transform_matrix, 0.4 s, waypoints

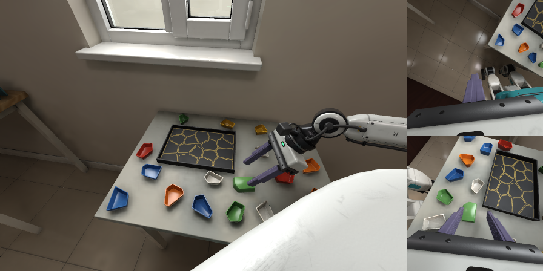R 310 -303 59, 25 47 -85, 87 -49 -1, 71. L 325 297 321, 0 0 -100, 0 -100 0, 0. Base. Head -28 46. Camera 141 -38 516, 62 -33 -72, -47 -88 0
right matrix: 0.421 0.872 0.249 0.310 0.737 -0.489 0.466 -0.303 0.528 -0.012 -0.849 0.059; gripper: 0.071
left matrix: 1.000 0.001 0.000 0.325 0.001 -1.000 -0.003 0.297 0.000 0.003 -1.000 0.321; gripper: 0.000
base: 0.000 0.000 0.000
head: -0.486 0.801

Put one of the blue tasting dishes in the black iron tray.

right matrix: 0.244 0.885 0.397 0.300 0.461 -0.466 0.755 -0.282 0.853 -0.001 -0.521 0.059; gripper: 0.073
left matrix: 1.000 0.001 0.000 0.326 0.001 -1.000 -0.002 0.297 0.000 0.002 -1.000 0.321
